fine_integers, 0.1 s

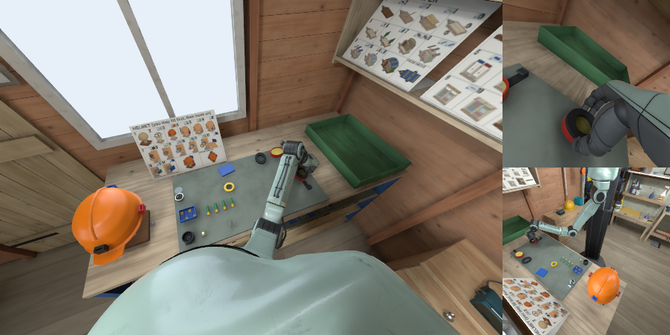R 374 -586 62, 4 0 -100, -25 -97 -1, 58, tips 19 16 149, 31 92 150, 8 93 150, -14 52 67. Base. Head -36 52. Camera 92 -45 779, 50 -36 -78, -59 -81 0
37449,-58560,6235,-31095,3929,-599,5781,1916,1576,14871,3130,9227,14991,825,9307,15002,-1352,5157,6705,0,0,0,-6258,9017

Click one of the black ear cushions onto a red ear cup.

37452,-58574,6817,-31091,3935,-611,4271,2216,4875,14271,2929,7526,14792,793,7560,14565,-1353,5160,6697,4,0,-2,-6234,9018
